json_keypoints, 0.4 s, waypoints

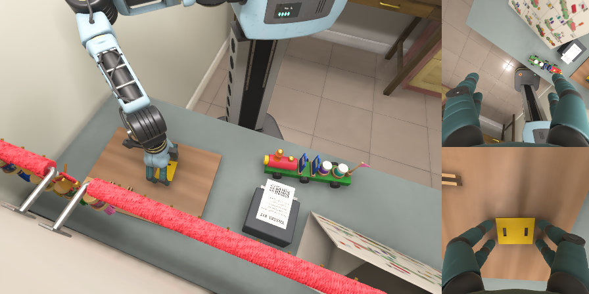R 357 -440 809, 0 1 -100, -91 41 0, 70, tips 19 -43 131, 19 43 131, -19 43 131, -19 -44 131. L 539 205 1262, 0 0 -100, 0 -100 0, 112, tips 19 66 131, 19 -66 131, -19 -66 131, -19 66 131. Base. Camera 694 -369 1463, -49 14 -86, 23 97 3
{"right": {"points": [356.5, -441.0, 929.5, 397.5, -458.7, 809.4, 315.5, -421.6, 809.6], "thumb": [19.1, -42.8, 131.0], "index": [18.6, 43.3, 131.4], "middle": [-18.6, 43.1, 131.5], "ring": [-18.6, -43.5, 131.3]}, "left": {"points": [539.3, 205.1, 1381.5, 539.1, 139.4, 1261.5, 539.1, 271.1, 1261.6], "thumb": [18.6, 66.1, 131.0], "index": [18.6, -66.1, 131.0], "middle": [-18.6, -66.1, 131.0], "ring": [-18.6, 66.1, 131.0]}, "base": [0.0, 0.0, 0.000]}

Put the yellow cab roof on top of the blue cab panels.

{"right": {"points": [356.1, -441.0, 922.7, 392.8, -456.8, 802.6, 319.8, -423.7, 802.7], "thumb": [19.1, -38.3, 131.0], "index": [18.6, 39.7, 131.4], "middle": [-18.6, 39.6, 131.5], "ring": [-18.6, -39.9, 131.3]}, "left": {"points": [539.1, 205.3, 1381.6, 539.0, 139.5, 1261.6, 538.9, 271.2, 1261.7]}, "base": [-0.1, 0.1, 0.000]}
